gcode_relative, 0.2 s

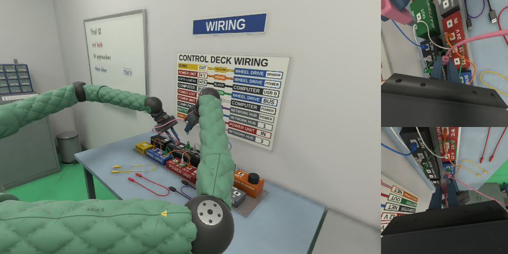R 857 -70 252, 0 60 -80, -96 -23 -17, 14. L 840 8 166, 38 -41 -83, -82 27 -51, 14. Base. Camera 299 -764 587, 60 73 -34, 78 -62 4

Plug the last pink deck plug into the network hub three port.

T1 G91 G1 X31.7 Y-49.3 Z0.8 A1.2 B2.4 C-0.9 S0.0
T2 G91 G1 X10.5 Y-57.7 Z0.3 A-5.3 B4.5 C2.6 S0.0
